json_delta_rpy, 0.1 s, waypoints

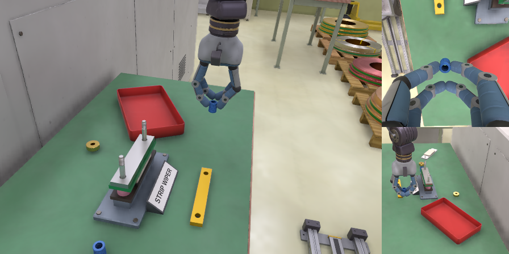R 621 -432 120, 1 1 -100, 100 0 1, 14, tips 19 -15 146, 18 15 146, -18 6 143, -18 -6 143. Base. Camera 578 184 433, 12 -83 -54, -98 -19 6

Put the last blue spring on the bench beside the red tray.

{"arm": {"position": {"x": -0.1, "y": -0.5, "z": -31.5}, "rotation": {"roll": -0.4, "pitch": 0.0, "yaw": -0.5}, "grip": 0.00, "thumb": {"thumb_x": 0.0, "thumb_y": 10.0, "thumb_z": -4.4}, "index": {"index_x": 0.0, "index_y": -15.3, "index_z": -6.5}, "middle": {"middle_x": 0.0, "middle_y": -6.4, "middle_z": -3.3}, "ring": {"ring_x": 0.0, "ring_y": 6.3, "ring_z": -3.3}}, "base": {"forward": 0.0, "left": 0.2, "turn_left": 0.0}}
